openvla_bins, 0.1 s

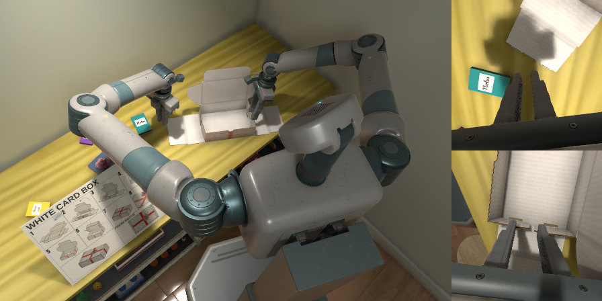R 115 -156 1598, -23 62 75, -23 -79 57, 36. L -251 -122 1518, -13 51 85, 78 58 -23, 16. Base. Camera 1367, 8 -50 -86

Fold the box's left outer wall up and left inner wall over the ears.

128 128 128 128 128 128 78 127 131 133 125 136 141 31 128 128 128
